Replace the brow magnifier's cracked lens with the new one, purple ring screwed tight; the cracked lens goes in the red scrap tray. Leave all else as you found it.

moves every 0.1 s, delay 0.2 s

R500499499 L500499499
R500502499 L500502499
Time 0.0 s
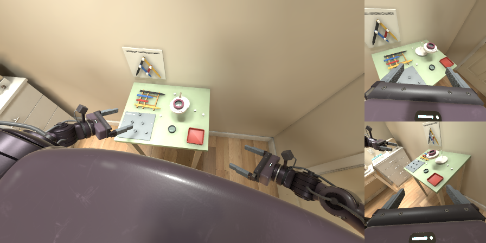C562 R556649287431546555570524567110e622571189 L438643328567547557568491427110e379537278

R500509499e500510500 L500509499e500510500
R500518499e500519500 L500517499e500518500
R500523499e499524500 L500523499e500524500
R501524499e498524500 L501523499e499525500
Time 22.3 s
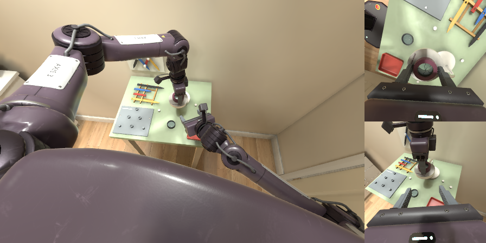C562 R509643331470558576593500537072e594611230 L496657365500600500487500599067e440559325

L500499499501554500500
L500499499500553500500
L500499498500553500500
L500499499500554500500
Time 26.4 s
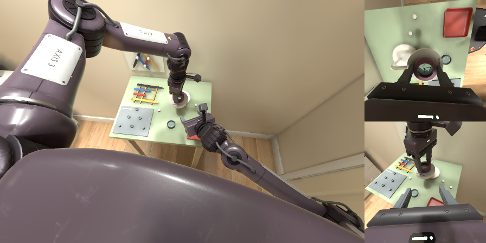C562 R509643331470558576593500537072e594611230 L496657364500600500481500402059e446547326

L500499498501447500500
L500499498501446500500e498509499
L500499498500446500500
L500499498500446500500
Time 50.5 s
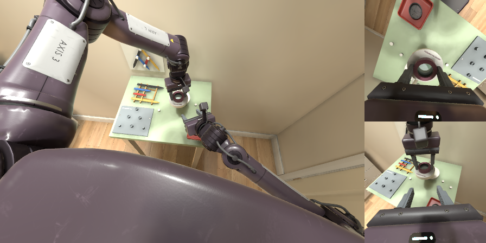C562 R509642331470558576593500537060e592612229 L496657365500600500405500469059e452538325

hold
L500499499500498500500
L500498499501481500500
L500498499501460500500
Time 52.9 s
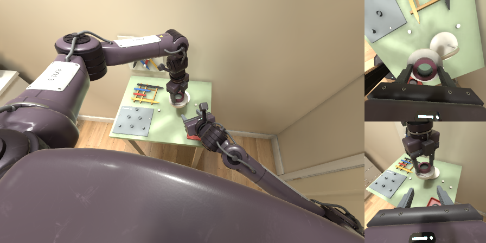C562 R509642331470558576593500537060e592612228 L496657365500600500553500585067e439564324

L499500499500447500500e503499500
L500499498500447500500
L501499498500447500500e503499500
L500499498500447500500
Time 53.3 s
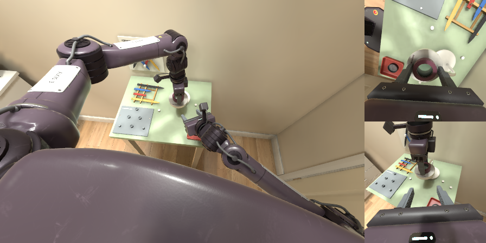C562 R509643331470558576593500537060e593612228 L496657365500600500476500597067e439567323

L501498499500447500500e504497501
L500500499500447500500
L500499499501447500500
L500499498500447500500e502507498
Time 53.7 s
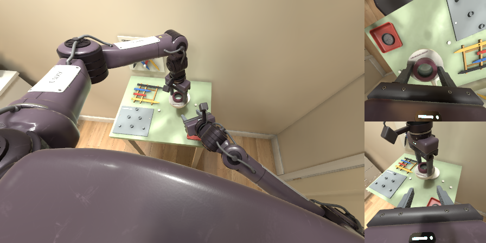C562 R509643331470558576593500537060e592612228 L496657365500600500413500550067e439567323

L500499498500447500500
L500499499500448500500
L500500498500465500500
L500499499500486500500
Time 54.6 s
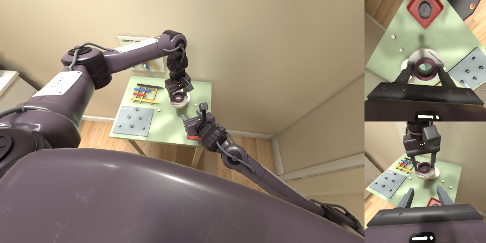C562 R509643331470558576593500537060e592612228 L496657365500600500413500451067e439571322

L499499498
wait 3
L500499499500500500460
L500499499500500500460
L500498499501500500460
hold
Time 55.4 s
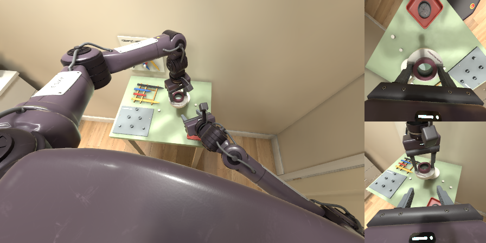C562 R509643331470558576593500537060e592612228 L496657365500600500413500451067e439571322

L500499498500500500500
hold
hold
hold
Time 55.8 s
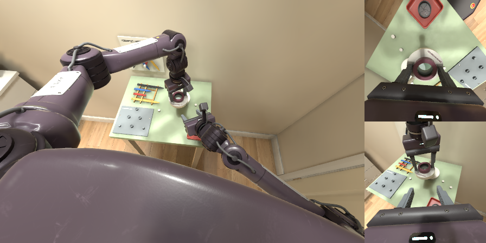C562 R509643331470558576593500537060e593612228 L496657365500600500413500451067e439571322

L500499499500500500490
L500499499500500500490
L500499499500508500490
L500499499500529500500
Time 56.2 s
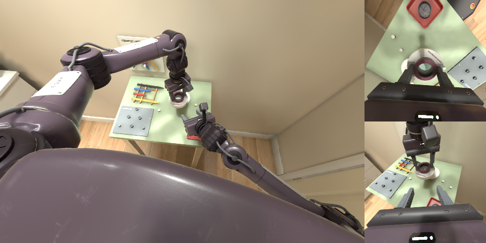C562 R509643331470558576593500537060e592612228 L496657365500600500413500451059e439571322

L500499499500546500500e502490503
L500499499500552500500
L500499499500553500500e505483505
L500499499500554500500
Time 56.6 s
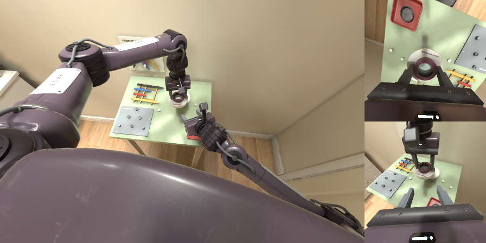C562 R509642331470558576593500537060e593612229 L496657365500600500400500498058e439569323

L500499499500554500500
L499499499500553500500e505489503
L499499499500553500500
L499499499500553500500
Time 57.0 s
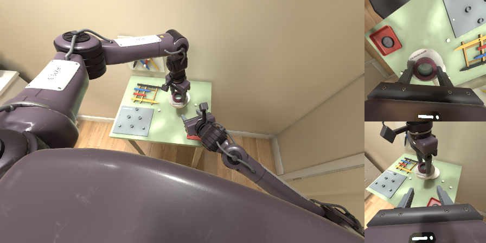C562 R509643331470558576593500537060e592612229 L496657365500600500430500572058e439563324

L499499499500553500500
L499499499500552500500
L499499499500553500500e507488502
L499499499500553500500
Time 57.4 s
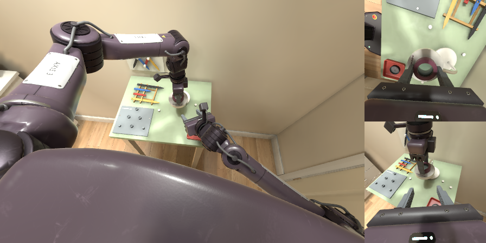C562 R509643331470558576593500537060e592612229 L496657365500600500504500600058e440558325

L499499499500553501500
L499499499500553500500
L499499499500553500500
L499499499501553501500
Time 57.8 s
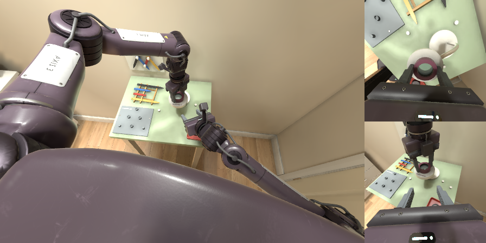C562 R509643331470558576593500537060e592612229 L496657365500600500575500566058e442553326

L500499499501553500500
L500499499500553500500
L500499499501553500500e506496500
Re499501501 L500499499501553500500e502502500
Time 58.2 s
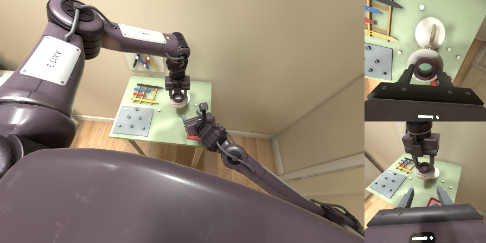C562 R509643331470558576593500537060e592612228 L496657364500600500600500492058e444548326

L500499499500553500500e503502501
L500499499500553500500e504501500
L500499499501553500500e501503500
L500499499500553500500
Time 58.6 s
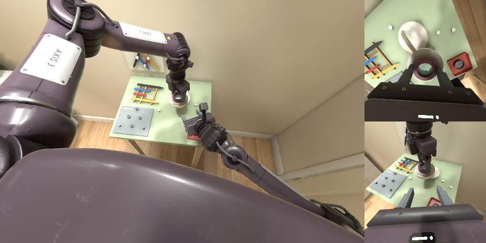C562 R509643331470558576593500537060e592612228 L496657364500600500563500422058e445547326

L500499499500553500500e505500500
L500499499501553500500e501503500
L500499499500553500500
L500499499500553500500
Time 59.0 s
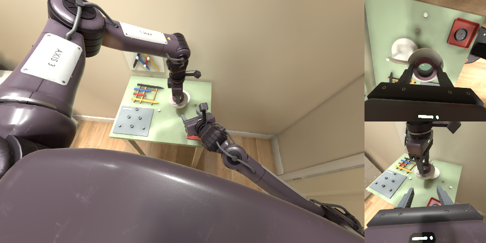C562 R509643331470558576593500537060e592612228 L496657365500600500487500401058e445547326

L500499499500554500500
L500499499500554500500
L500499499500544500500e516484498
L500499499500524500500
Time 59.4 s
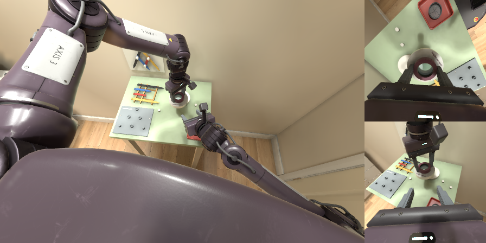C562 R509643331470558576593500537060e592612229 L496658365500600500419500441058e448544326

hold
hold
hold
L500499499500500500510
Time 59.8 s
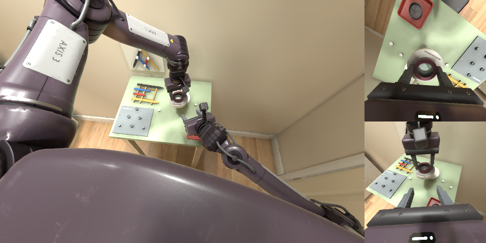C562 R509642331470558576593500537060e592612229 L496657365500600500405500469058e451538325

L500499499500500500509
hold
hold
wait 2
L499499498500491500500
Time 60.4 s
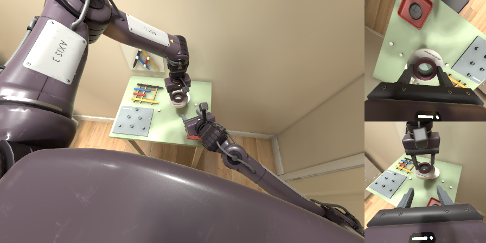C562 R509642331470558576593500537060e592612228 L496657365500600500405500469067e452539325

L499499498500470500500
L500500499500453500500
L500500499500447500500e488523502
L499499498500447500500
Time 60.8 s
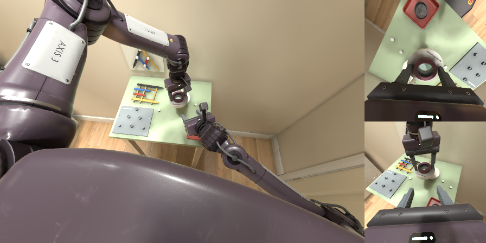C562 R509642331470558576593500537060e592612228 L496657365500600500418500442067e449542326

L498499499500447500500
L500499499501447500500
L501499498500446500500
L500499498500446500500
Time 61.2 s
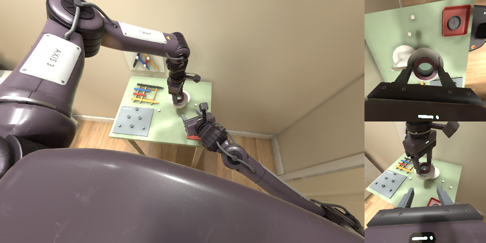C562 R509642331470558576593500537060e593612228 L496657365500600500486500401067e444549326

L500500499500447500500
L500500499500447500500e502509500
L500499499500446500500
L500499498500447500500
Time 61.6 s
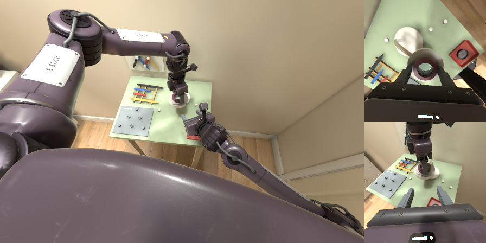C562 R509642331470558576593500537060e592612228 L496657365500600500563500422067e441555326

L500499498500447500500
L500499499500447500500
L500499499500447500500
L500499499500446500500
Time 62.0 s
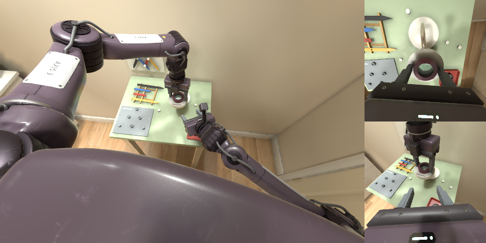C562 R509643331470558576593500537060e592612228 L496657365500600500598500482067e440559325

L500499498500446500500
L500500498500447501500e504507499
L500499498500447500500
L501499499500447500500
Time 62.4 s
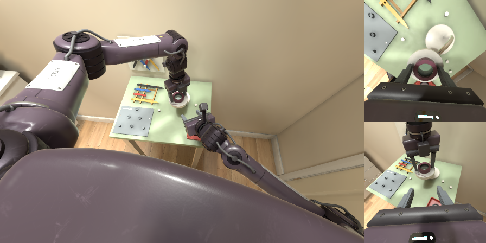C562 R509643331470558576593500537060e592612228 L496657365500600500580500560067e439564324

L500499499500446500500
L500499498500446500500e503501500
L500499498500447500500
L500499499500447500500e503500500
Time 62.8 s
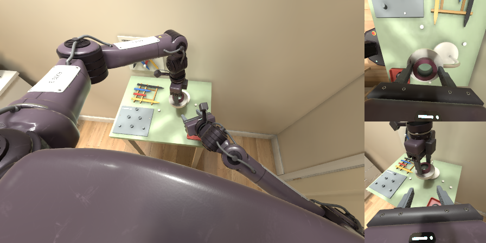C562 R509642331470558576593500537060e592612228 L496657365500600500500500600067e438567323

L500500498500446500500e504499501
L501499499500446500500
L500499499500446500500e505500501
L500499499500447500500
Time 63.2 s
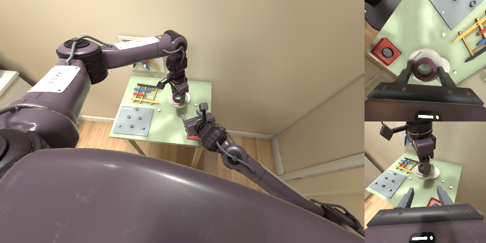C562 R509643331470558576593500537060e592612228 L496657365500600500435500576067e439567323

L501498499500447500500
L499500497500448500500
L499499498500452500500
L500499499500457500500
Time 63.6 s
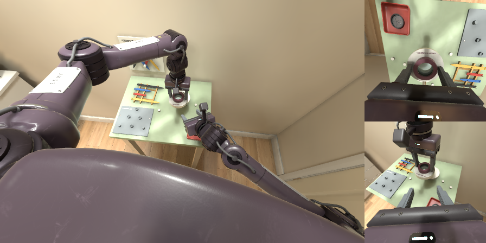C562 R509643331470558576593500537060e592612228 L496657365500600500400500505067e439569323

L501499499500472500500e504512496
L500499499501489500500
L499500498
L500499499500500500500
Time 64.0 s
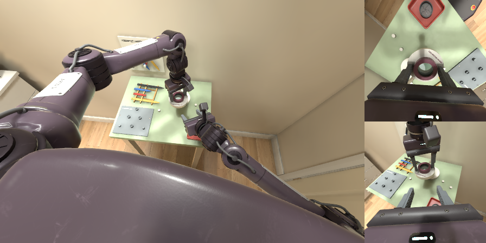C562 R509643331470558576593500537060e593612228 L496657365500600500415500447067e439573321

hold
hold
L500499499500500500460
L500499499500500500460
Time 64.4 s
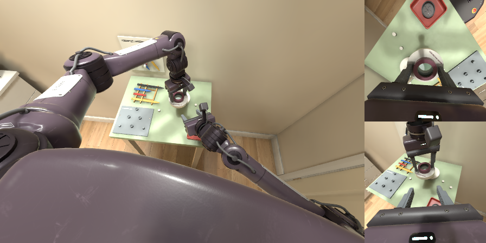C562 R509643331470558576593500537060e592612228 L496657365500600500416500445067e439574321

L500499498500500500460
hold
hold
L500499499501500500490
L500499499501502500490
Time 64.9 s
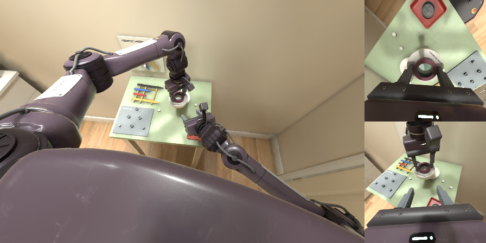C562 R509643331470558576593500537060e592612228 L496657365500600500416500445059e439574321

L500499499500518500490
L500499499500538500500e502488504
L500499499500549500500e502477507
L500499499500551500500
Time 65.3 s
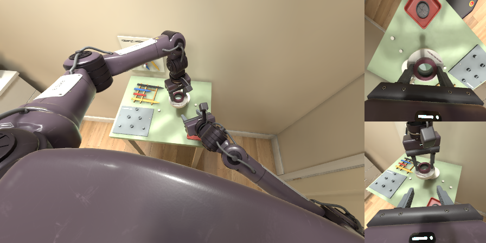C562 R509643331470558576593500537060e593612229 L496657365500600500404500471059e439572322

L500499499500551500500
L500499499500551500500e504489503
L500499499500551500500
L500499499500552500500
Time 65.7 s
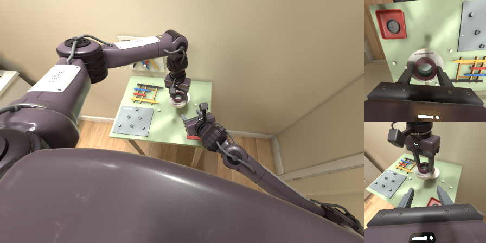C562 R509642331470558576593500537060e592612229 L496657365500600500407500538059e439566324

L500499499500552500500
L500499499500551500500
L500499499500551500500e507488503
L500499499500552500500
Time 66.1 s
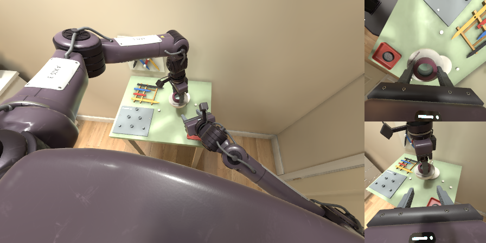C562 R509642331470558576593500537060e592612229 L496657365500600500470500596059e440561325

L500499499500551500500
L500499499500551500500
L500499499500551500500
L500499499500551501500
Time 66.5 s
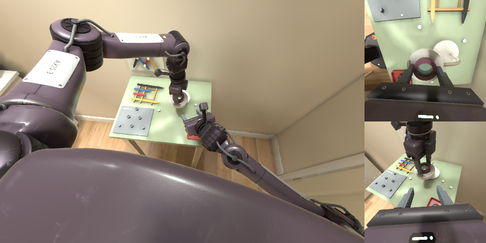C562 R509642331470558576593500537060e592612229 L496657365500600500538500593059e441557325

L500499499500551501500
L500499499500552500500
L500499499500552500500
L500499499500551501500
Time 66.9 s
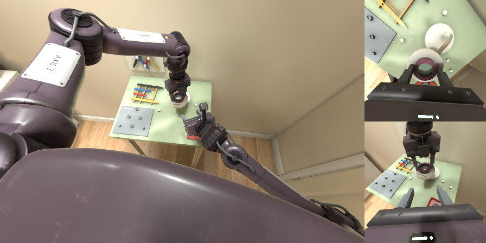C562 R509642331470558576593500537060e593612229 L496657365500600500592500539059e443553326

L500499499501551500500
L499499499501551500500e507494500
Re499500500 L499499499500552501500e505500500
L500499499500552501500e505502501
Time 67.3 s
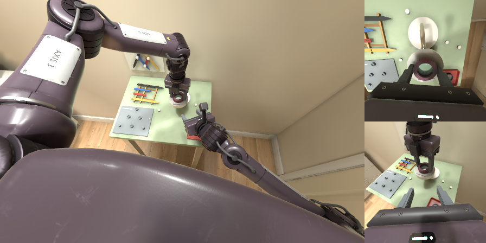C562 R509643331470558576593500537060e592613229 L496658365501600500593500463059e445548326

L500499499501551500500e503502499
L500499499501551500500e502501500
Re499498500 L500499499501552500500e503501500
L500499499501551500500e502502501
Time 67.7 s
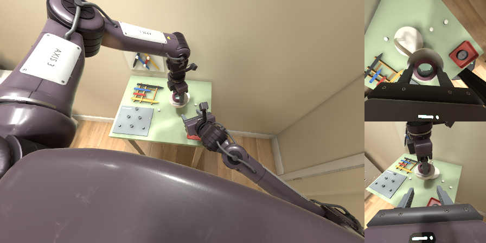C562 R509642331470558576593500537060e592613228 L496657364500600500539500408059e445547326

L500499499501551500500e502501501
L500499499501551500500e503500500
L500499499501543500500
L500499499501533500500
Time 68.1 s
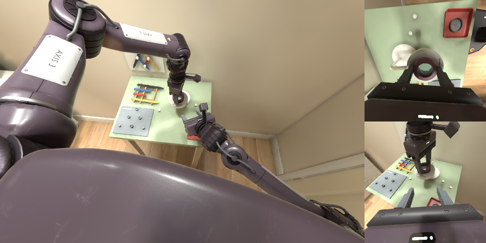C562 R509643331470558576593500537060e592612228 L496658364500600500454500411059e445547326

L500499499501519500500
L500499499500507500500
hold
hold
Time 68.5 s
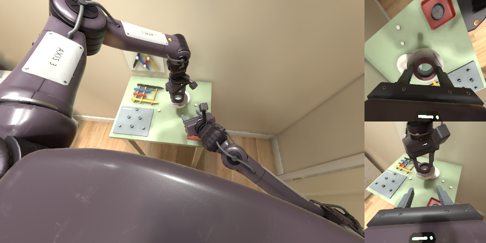C562 R509643331470558576593500537060e592613228 L496658365500600500429500430059e447546326

L500499499500510500500
L500499499501518500500
L500499499501517500500
L500499499500514499500
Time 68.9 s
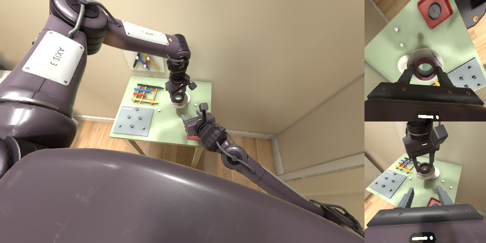C562 R509643331470558576593500537060e592612228 L496658365500600500423500437059e447545326

L500499499500511499500
L500499499500509500500
hold
hold
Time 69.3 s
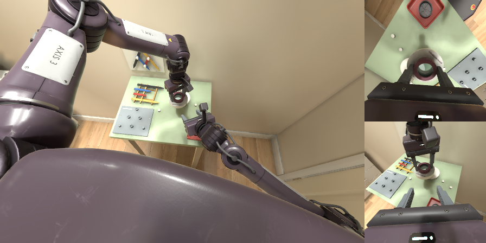C562 R509643331470558576593500537060e592612228 L496658365500600500413500451059e448544326

L501499499501503500513
hold
L501499499500502499500
hold
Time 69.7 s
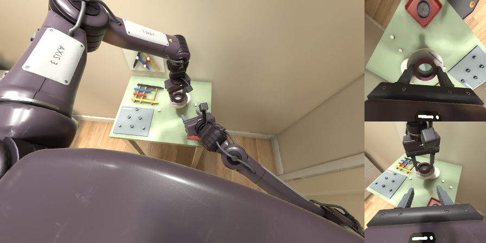C562 R509643331470558576593500537060e592612228 L496658365499600500412500453059e448544326

hold
hold
L499497499
L499486498
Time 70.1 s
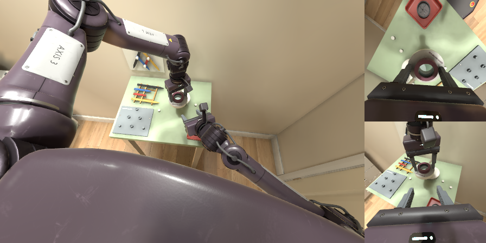C562 R509643331470558576593500537060e592612228 L496658365500600500411500454072e448544326

L499475497501500500500
L498472493504500499500
L495473489508500497500
L492474483515500494500
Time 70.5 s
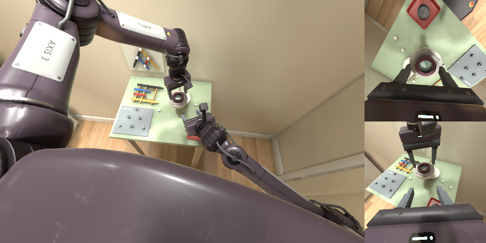C562 R509643331470558576593500537060e592612228 L496651364501600502411501455072e446540325

L490475478520500492500
L490475476521500491500
L492475476520500491500e456499483
L494480480516500493500e463508485
